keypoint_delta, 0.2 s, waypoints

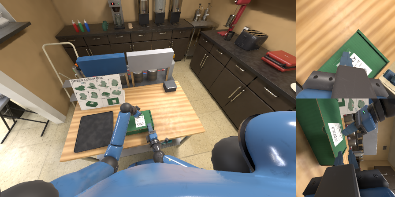R 8 717 288, -25 23 94, -5 -97 22, 20. L -72 738 404, 30 90 32, 73 0 -69, 0. Base. Camera 836, 0 79 61, 100 0 0

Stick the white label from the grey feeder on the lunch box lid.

R532483502527538497524460514 L503493486500501500500501500 B500500500
